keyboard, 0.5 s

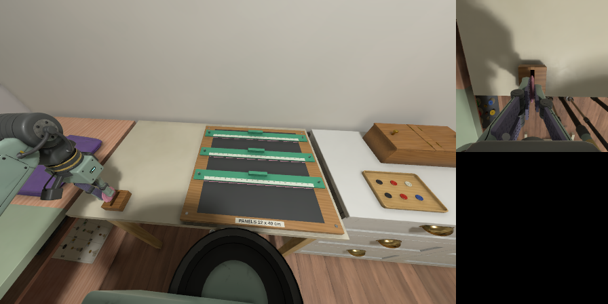R -382 435 225, 1 100 0, 100 -1 -6, 6. Base. Head 5 48. Camera 513, 0 74 67, 100 0 0

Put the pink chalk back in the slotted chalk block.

> f10
